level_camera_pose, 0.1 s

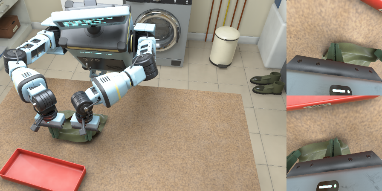R -383 944 705, -1 100 -5, -99 -1 17, 2. L -236 950 697, -1 100 -5, -99 0 15, 2. Base. Camera 995, 0 70 71, 100 -1 0
R404736426499600495401499517002 L441737424499600495401500515002 B500500500

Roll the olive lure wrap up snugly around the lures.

R405732434497599483401500517003 L442733430497599484401500515002
